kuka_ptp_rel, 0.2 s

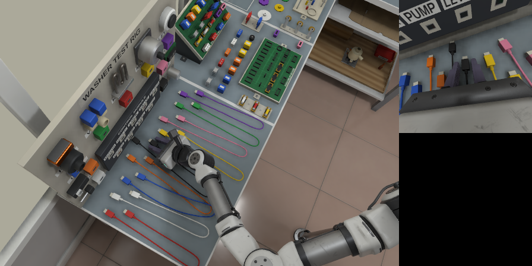R joints -72 70 111 92 -14 -36 108, 868 211 15, 80 12 -58, 15 -99 0, 27. Torso joints 687. Camera 543 465 1095, 21 -34 -92, -72 -69 9

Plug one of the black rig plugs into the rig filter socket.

GRIP(0.3)
